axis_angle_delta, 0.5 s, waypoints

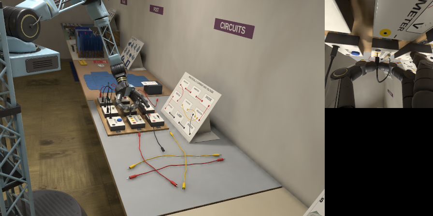R 556 -177 87, -28 -73 -62, 94 -35 0, 3, tips 0 -19 159, 30 93 177, 0 8 162, -30 93 177. Base. Camera -431 -1201 712, 72 58 -39, 65 -76 8

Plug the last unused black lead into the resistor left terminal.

position: 0.1 0.0 -0.5; rotation: -0.82 -0.29 0.48 0.1; gripper: 0.0; thumb: 0.0 0.9 -0.6; index: 0.0 0.1 0.0; middle: 0.0 -1.4 -0.9; ring: 0.0 0.1 0.0
